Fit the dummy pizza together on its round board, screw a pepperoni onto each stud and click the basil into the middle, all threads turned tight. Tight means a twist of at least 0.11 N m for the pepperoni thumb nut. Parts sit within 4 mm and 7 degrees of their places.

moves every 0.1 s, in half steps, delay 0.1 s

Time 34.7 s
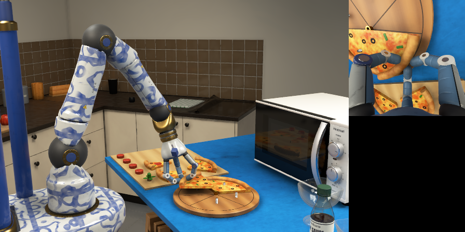C513 R506634584528595484414532539017t500479632i512509631m489509631e447514559

R500510500
R500512500
R500514500
R500514500
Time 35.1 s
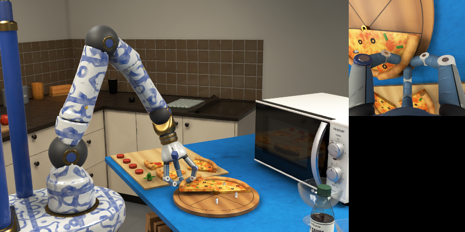C513 R506636585528595484414532539017t500479632i512509631m489509631e450514560

R500514500
R500512500498500496500
R500508500
R499504501
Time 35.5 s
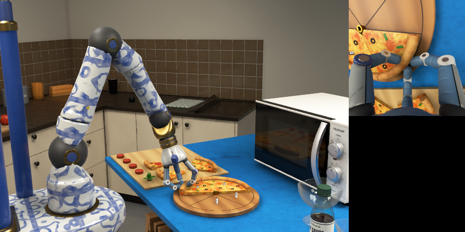C513 R506639585530594484414534539017t500479632i512509631m489509631e451515562

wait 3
Rt500505497i500497499m500497499
R500498500t500499500i499500500m501500500
R500496500i501500500m499500500
R500494500t500498500i502501500m498501500
